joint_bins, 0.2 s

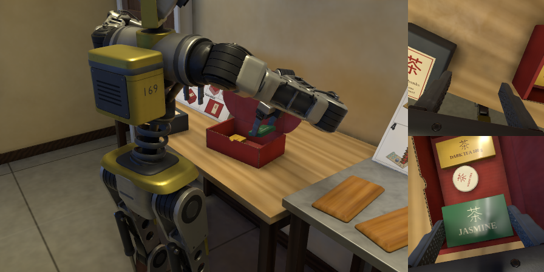R joints 54 39 -67 100 74 -77 -32, 438 -98 918, 2 34 -94, 100 -6 0, 87. L joints 97 50 -113 105 90 -72 51, 431 229 958, 0 0 -100, -6 -100 0, 68. Torso joints 485. Base. Camera -639 -742 1461, 69 59 -42, 65 -76 -1

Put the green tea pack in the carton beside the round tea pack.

119 121 123 116 119 140 123 197 128 128 128 128 128 128 128 158 128 128 128 128
